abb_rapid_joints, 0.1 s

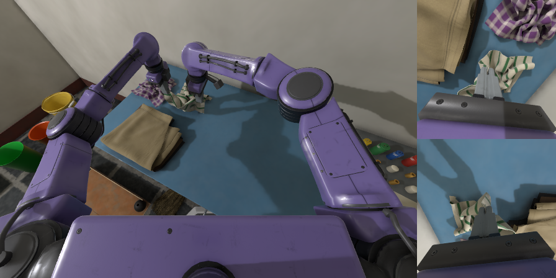R joints 103 -5 64 51 -41 -89 5, 607 38 941, 11 -1 -99, -94 31 -10, 3. L joints 77 26 115 59 -72 -115 -41, 661 197 942, 9 -5 -99, 94 -32 11, 3. Torso joints 736. Base. Head 0 60. Camera 117 0 1435, 50 0 -87, 0 -100 0
T_ROB_R: MoveAbsJ [103.1,-4.7,63.9,51.1,-41.4,-88.8,5.4], vmax, fine, tool0;
T_ROB_R: g_MoveTo 2.7;
T_ROB_L: MoveAbsJ [77.0,25.5,114.7,59.3,-72.2,-114.7,-41.2], vmax, fine, tool0;
T_ROB_L: g_MoveTo 2.6;
Set_torso [736.2];
Set_base [0.0,0.0,0.0];
Set_head [0.0,60.0];

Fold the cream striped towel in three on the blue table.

T_ROB_R: MoveAbsJ [108.4,-0.4,65.8,57.3,-39.9,-92.8,7.0], vmax, fine, tool0;
T_ROB_R: g_MoveTo 4.6;
T_ROB_L: MoveAbsJ [80.9,26.7,113.9,64.0,-67.4,-119.3,-33.2], vmax, fine, tool0;
T_ROB_L: g_MoveTo 0.6;
Set_base [0.1,0.0,0.0];
